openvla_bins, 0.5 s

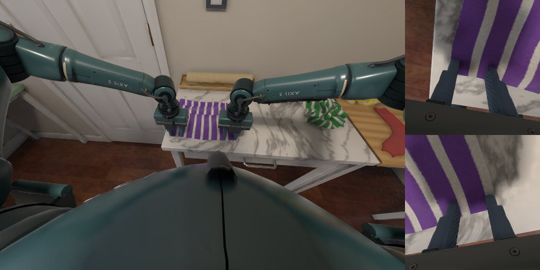R 112 5 546, 0 59 81, 99 9 -6, 34. L -108 -9 556, 1 58 82, 100 8 -6, 34. Base. Head 6 54. Camera 1301, 0 -58 -81

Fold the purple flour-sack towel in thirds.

125 128 127 128 128 128 54 131 129 128 128 128 128 54 128 128 128 128 128
